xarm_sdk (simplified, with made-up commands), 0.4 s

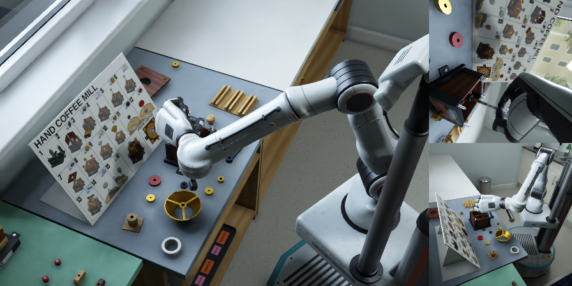R 546 284 168, 41 -83 -39, 90 45 0, 0, tips 25 53 155, 26 75 157, 9 64 89, -15 60 80, -31 59 73. Base. Camera -440 980 1389, 52 -42 -74, -63 -78 -1
arm.set_servo_cartesian([546.4, 284.3, 167.7, -179.5, 67.2, 116.9])
arm.set_gripper_position(0)
arm.move_thumb(24.5, 53.0, 154.9)
arm.move_index(26.4, 74.9, 157.0)
arm.move_middle(9.3, 63.7, 89.1)
arm.move_ring(-14.6, 60.4, 79.9)
arm.move_little(-31.0, 59.0, 72.6)
base.move(0.0, 0.0, 0.0)

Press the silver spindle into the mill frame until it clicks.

arm.set_servo_cartesian([546.9, 284.1, 161.0, -179.4, 67.2, 117.0])
arm.move_thumb(25.3, 59.1, 151.8)
arm.move_index(28.4, 67.9, 153.0)
arm.move_middle(9.3, 63.1, 89.5)
arm.move_ring(-14.9, 60.8, 79.4)
arm.move_little(-30.2, 58.7, 73.1)
base.move(-0.1, 0.0, 0.0)
